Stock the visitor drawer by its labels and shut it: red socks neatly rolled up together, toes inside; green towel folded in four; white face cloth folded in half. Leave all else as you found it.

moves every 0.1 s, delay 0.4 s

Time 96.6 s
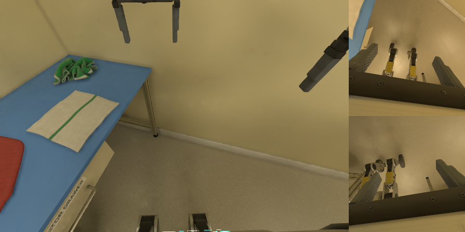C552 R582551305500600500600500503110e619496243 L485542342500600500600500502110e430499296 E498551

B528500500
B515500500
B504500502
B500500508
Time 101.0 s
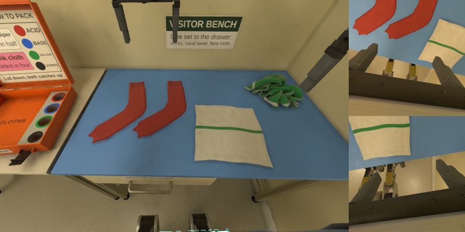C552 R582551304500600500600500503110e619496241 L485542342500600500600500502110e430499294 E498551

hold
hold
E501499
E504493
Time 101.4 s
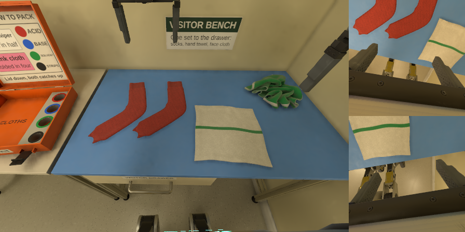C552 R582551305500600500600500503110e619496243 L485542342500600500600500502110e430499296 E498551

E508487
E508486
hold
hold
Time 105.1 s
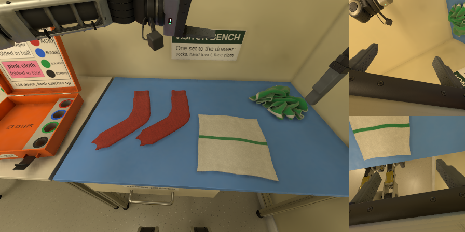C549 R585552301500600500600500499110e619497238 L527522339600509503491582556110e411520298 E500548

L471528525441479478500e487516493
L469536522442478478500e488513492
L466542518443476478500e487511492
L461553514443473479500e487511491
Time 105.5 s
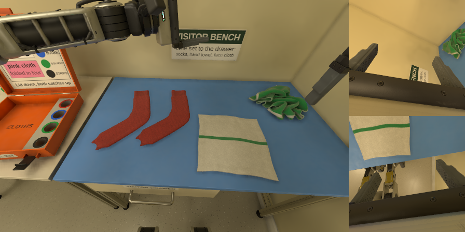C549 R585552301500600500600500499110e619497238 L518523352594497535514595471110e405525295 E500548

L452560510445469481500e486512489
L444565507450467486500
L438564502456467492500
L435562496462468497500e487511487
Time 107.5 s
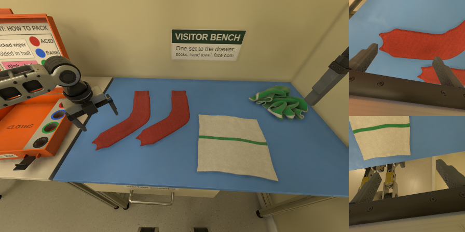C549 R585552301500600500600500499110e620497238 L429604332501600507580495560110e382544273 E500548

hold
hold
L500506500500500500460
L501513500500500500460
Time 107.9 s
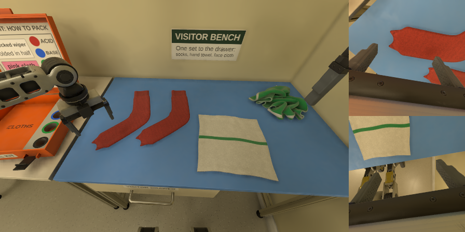C549 R585552301500600500600500499110e619497238 L427604328500600500578500563110e382545272 E500548

L501517500500500500460
L501517501
L501516501500499499460
L501516500500499499480
L501517500
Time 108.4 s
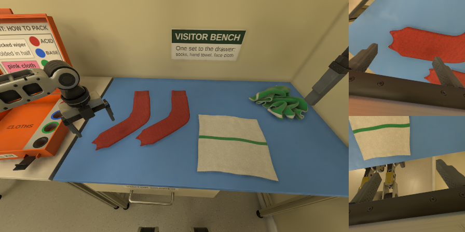C549 R585552301500600500600500499110e619497238 L427607328500600500578500563110e382546272 E500548

L501518501
L501521500
L500523500
L499520500
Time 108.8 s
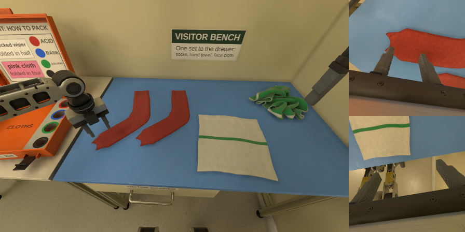C549 R585552301500600500600500499110e619497238 L428614328500600500577500564050e383548272 E500548

L500514500500500500488
L500508500
L500505499500500500490
L500506499500500500490
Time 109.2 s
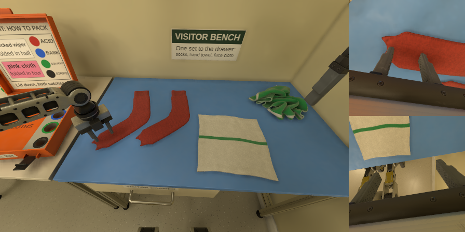C549 R585552301500600500600500499110e619497238 L428623328500600500577500564050e384552273 E500548

L499506499500500500490
L499506499499500500490
L499505499499500501491
L499506499499500501491
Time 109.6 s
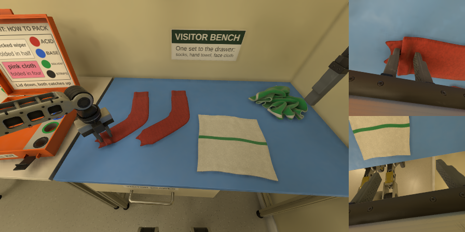C549 R585552301500600500600500499110e619497238 L428626329501600500577499564028e385553273 E500548

L499506498500500500495
L499506498500500500495
L499505498
hold
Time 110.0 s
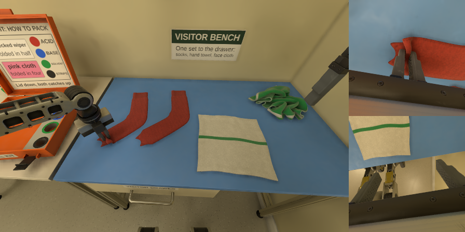C549 R585552301500600500600500499110e619497238 L428626329500600500577499564010e385553273 E500548

L499504498
L499504498499500500490
hold
hold
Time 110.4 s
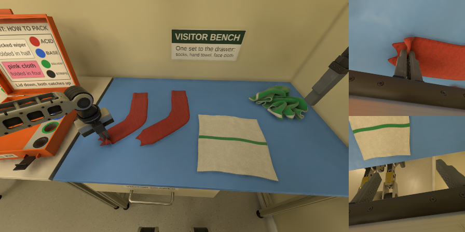C549 R585552301500600500600500499110e619497238 L428626329500600501577499564004e384553273 E500548

R494504504507496503495 L508483505502500497500
R488508507513493505491 L517463513505500493500e497487502
R487509508516492506500 L524451518507500491500
R487509508516492506495 L528454517507501492500
R486509508516491506500 L534460515505501493500
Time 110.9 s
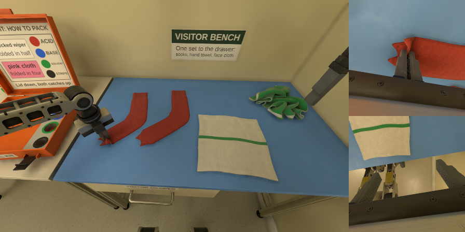C549 R585552302500600501600500500109e620499237 L428625329501600501577499564003e384552273 E500548

R486508508516491507496 L540465515504501494500
R485508508516491507500 L545470514503502496500
R484508508516491506495e498587513 L547472513502502497500
R485508508516492506500e490576507 L548472513502502496500
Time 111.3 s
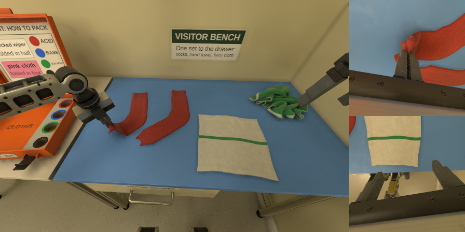C549 R579556305490597523599507513096e627515233 L439606336513599511577484562003e385547276 E500548

R486508507516492506495e485564498 L547471513503502496500e527490526
R486507507516492506500 L547472513503502496500e529490524
R486507507516492506496 L547472513503502496500e531488523
R486507507516492507500 L547472513502502496500
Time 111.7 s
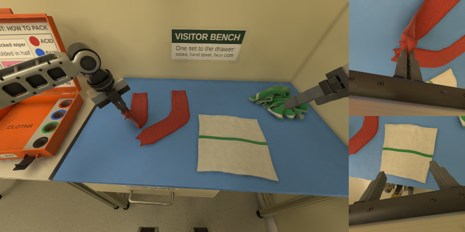C549 R573558308478588541596511527087e628541236 L455595340518597513577478560003e392546284 E500548

R486507506516491507495 L548472513502502497500
R486506505516491506500 L548472512503502497500
R485506505516492506496 L546473512503502496500
R485506505516492506500 L540479510
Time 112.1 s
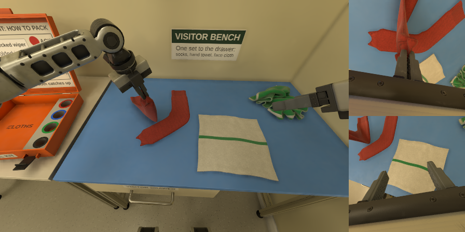C549 R566562311463572559590511542078e618570233 L478581346524596516577471557003e409541297 E500548

R485506506516491506495 L531488507502501498500
R486506505516491507500 L515506500501501500500
R487505504515492506500 L498522493499501501500
R491503502510496504500 L484537488498500503500
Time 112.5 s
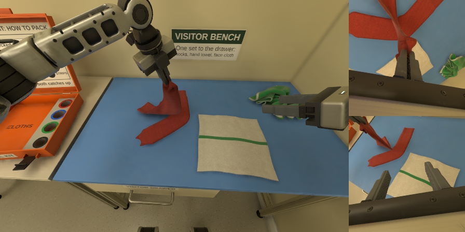C549 R561564314451555567584508554069e610582227 L496571351529594518577466554003e422537303 E500548

L477544486497500504500e477517492
L474548483497500505500
L474548483497500505500
L473548483497500505500
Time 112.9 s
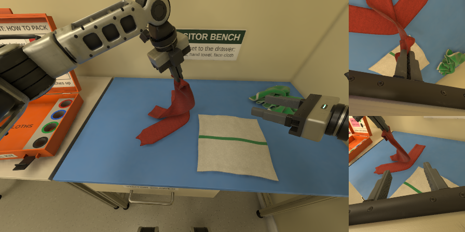C549 R555567316438534571576502565064e598592220 L503572351529594518578466553003e428537304 E500548

L474547484496501505500
L474545484496501506500
L476541485496500506500
L477535485496500507500
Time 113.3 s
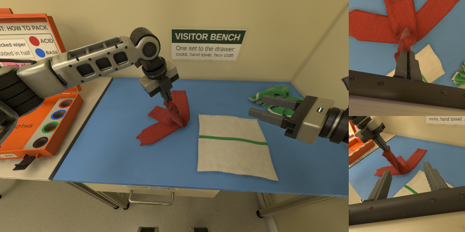C549 R554567316437531571575500566064e596593219 L491594344522597514580474554003e416548299 E500548

L479530486495500508500e496505496
L480526487494500509500
L482521489494500509500
L488513493496500506500
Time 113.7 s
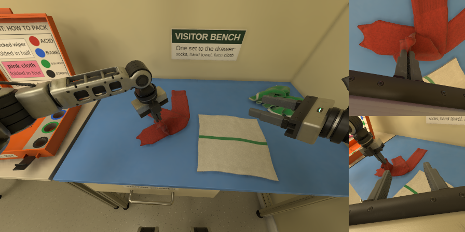C549 R554567316437531571575500566064e596593219 L482611338515599509582483555003e412554296 E500548

hold
L499500500500500501500
L500500500
hold
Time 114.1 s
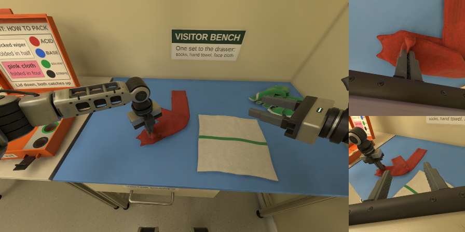C549 R554567316437531571575500566064e596593219 L473622332503600501583497556003e411556294 E500548

L501500500500500500525
L502499501
L503499502500500500540
L503499502500500500528
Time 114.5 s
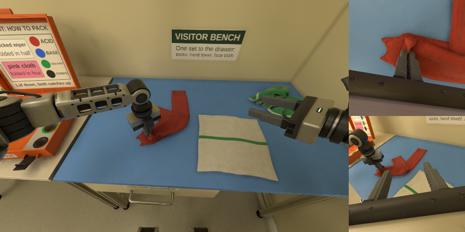C549 R554567316437531571575501566064e596593219 L472623332500600500583500556003e411556294 E500548

L503502502
L503508502
L502511502500500500486
L501508501
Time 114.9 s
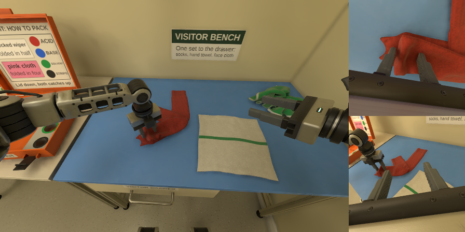C549 R554567316437531571575501566064e596593219 L473623332500600500583500556056e412556295 E500548

L500505500500500500478
hold
L498505498499500501490
R500500501 L498505498499500501490
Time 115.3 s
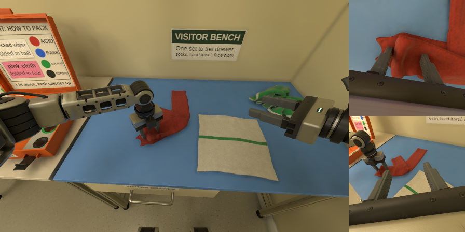C549 R554567316437531571575500566064e596593219 L474625333501600500583499556050e414558295 E500548

L498505498499500501490
L498505498499500501490
L498505498499500501495
L498505498499500501495
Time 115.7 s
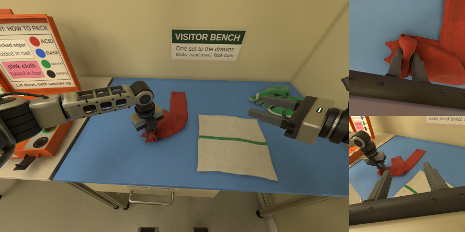C549 R554567316437531571575500566064e596593219 L475625334501600501583498556019e414558295 E500548

L498504498
hold
hold
L499503499
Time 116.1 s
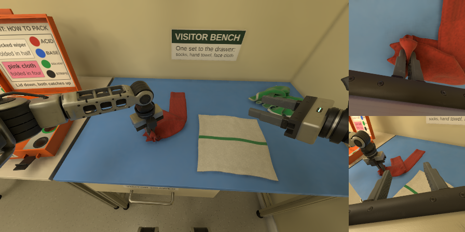C549 R554567316437531571575500566064e596593219 L475625334501600501583498555006e414558295 E500548

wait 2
L506482504
L514461509
L518447513501499500500
L515447513502498500500e511473512
L511446514503496498500
L509446515505494498500
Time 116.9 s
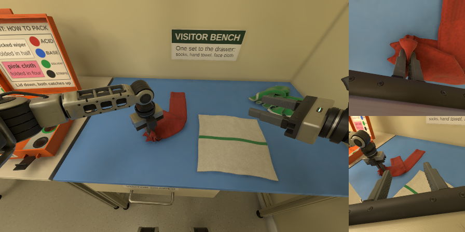C549 R554567316437531571575500566064e596593219 L475623334501600500583499555006e415557296 E500548

L507446516506493497500
L506446516507493497500
L505445516508493497500
L505445516508493497500e506472504
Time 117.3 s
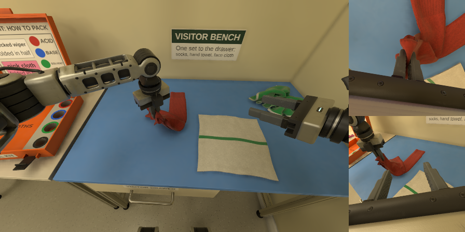C549 R554567316437531571575501566064e596593219 L482600340502600503582497558006e419546301 E500548

L505446516507493497500e507469502
L505446516507493497500
L505446516507493497500
L505445516508493497500
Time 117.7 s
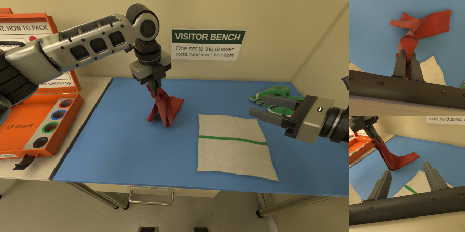C549 R554567316437531571575500566064e596593219 L485574347505599516574486566006e421533303 E500548

L505446516508493497500
L505451515506493497500
L505474509500495499500
L504502503494497501500
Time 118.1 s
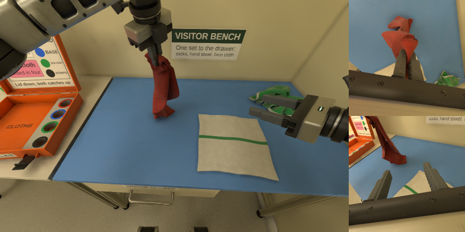C549 R554566316437531571575501566064e596593220 L487553353508597525567477570006e425523303 E500548

L504529498488498503500
L503544494483499504500
L503550493481500504500e517518505
L503547493482500504500
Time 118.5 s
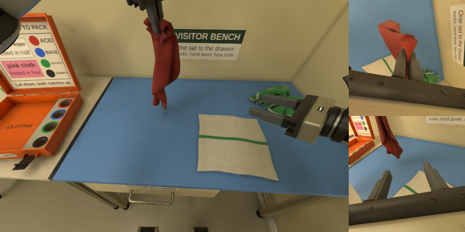C549 R554566316437531571575500566064e596593220 L489535359508595530560471575006e433514303 E500548

L502529495489500503500
L501511497
hold
hold
